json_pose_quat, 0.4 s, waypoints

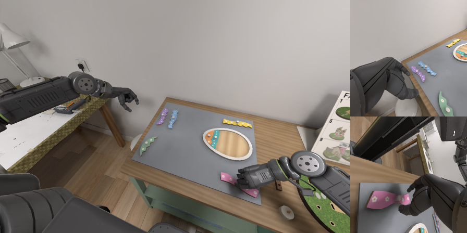R 377 -146 51, 23 27 -93, -67 74 5, 24, tips 13 14 104, 13 65 106, 5 36 62, -8 34 55, -18 33 50. L 481 352 188, 1 -41 -91, -100 7 -5, 25, tips 12 -14 104, 13 -65 106, 5 -37 62, -8 -34 55, -18 -33 50. Base. Camera 129 29 562, 67 24 -71, 34 -94 0
{"right": {"position": [0.377, -0.146, 0.051], "rotation": [0.161, -0.352, 0.918, 0.087], "gripper": 0.024, "thumb": [0.013, 0.014, 0.104], "index": [0.013, 0.065, 0.106], "middle": [0.005, 0.036, 0.062], "ring": [-0.008, 0.034, 0.055], "little": [-0.018, 0.033, 0.050]}, "left": {"position": [0.481, 0.352, 0.188], "rotation": [0.138, 0.661, -0.720, 0.158], "gripper": 0.025, "thumb": [0.012, -0.014, 0.104], "index": [0.013, -0.065, 0.106], "middle": [0.005, -0.037, 0.062], "ring": [-0.008, -0.034, 0.055], "little": [-0.018, -0.033, 0.050]}, "base": [0.000, 0.000, 0.000]}

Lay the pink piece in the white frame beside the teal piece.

{"right": {"position": [0.375, -0.146, 0.037], "rotation": [0.161, -0.348, 0.919, 0.086], "gripper": 0.018, "thumb": [0.013, 0.019, 0.104], "index": [0.013, 0.060, 0.106], "middle": [0.005, 0.037, 0.062], "ring": [-0.008, 0.034, 0.056]}, "left": {"thumb": [0.013, -0.014, 0.104], "index": [0.012, -0.065, 0.105], "little": [-0.018, -0.033, 0.049]}}
